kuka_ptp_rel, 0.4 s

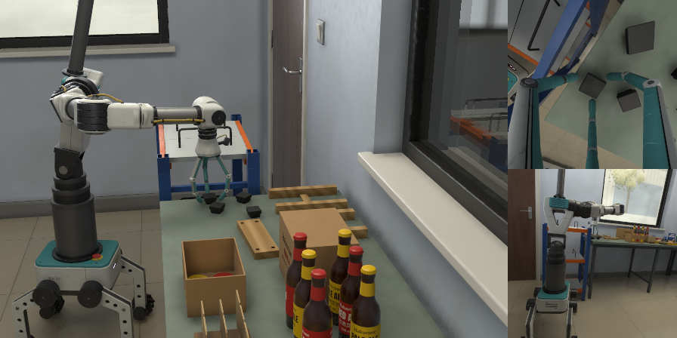R joints 126 65 -116 95 -82 83 -79, 575 -350 783, 0 0 -100, 29 -96 0, 61, tips 0 -37 199, 32 19 199, -32 18 199. Torso joints 171. Base. Camera 810 -2407 1620, -4 94 -34, 100 4 -1

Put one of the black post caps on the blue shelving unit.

GRIP(50.5)
SET_thumb({thumb_x 0.0, thumb_y 6.2, thumb_z 0.0})
SET_index({index_x -4.1, index_y -2.1, index_z 0.0})
SET_middle({middle_x 3.9, middle_y -1.9, middle_z 0.0})
